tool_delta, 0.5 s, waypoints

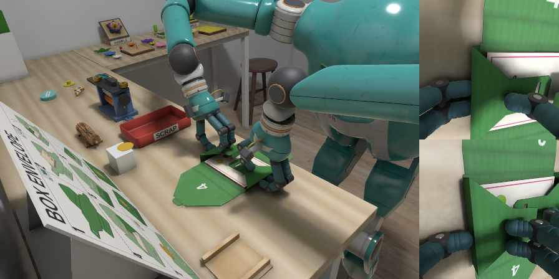R -5 416 615, 31 87 -40, 55 -50 -67, 32, tips 0 -25 130, 12 24 131, -12 24 131. L 76 427 521, -18 96 20, -62 -27 74, 30, tips 0 24 128, 12 -23 130, -12 -23 130. Base. Camera 436, -4 53 85, 100 7 0

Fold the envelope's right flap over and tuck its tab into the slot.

R499499500499500500499t500500500i500500500m500500500 L499507500492500500499t500501501i500501499m500501499 B499500500
